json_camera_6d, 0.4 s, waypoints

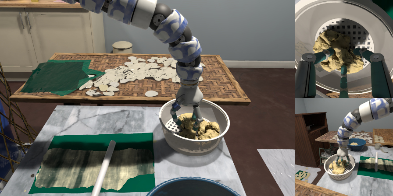R 153 85 865, 9 86 50, -40 -43 81, 57, tips 0 -37 147, 32 18 147, -31 18 147. Camera 1308, 1 -86 -51
{"arm": {"position": [0.153, 0.085, 0.865], "rotation": [-0.910, 0.276, -0.309, -0.404, -0.425, 0.810], "gripper": 0.057, "thumb": [0.000, -0.037, 0.147], "index": [0.032, 0.018, 0.147], "middle": [-0.031, 0.018, 0.147]}}

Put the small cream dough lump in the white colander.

{"arm": {"position": [0.153, 0.081, 0.861], "rotation": [-0.910, 0.275, -0.309, -0.403, -0.425, 0.810], "gripper": 0.061, "thumb": [0.000, -0.039, 0.147], "index": [0.034, 0.019, 0.147], "middle": [-0.033, 0.019, 0.147]}}
